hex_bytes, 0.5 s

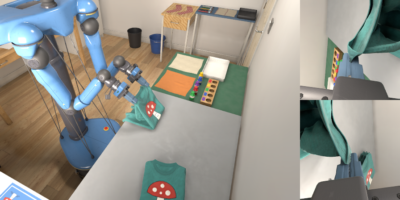R -84 775 821, 76 56 -33, 51 -83 -23, 6. L -18 775 969, 76 56 -33, -52 83 22, 4. Base. Camera 958, 0 68 73, 100 -1 0

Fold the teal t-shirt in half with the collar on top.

8077257FE7867F27E9FFF8058D17FD8787FC803FFE800800800
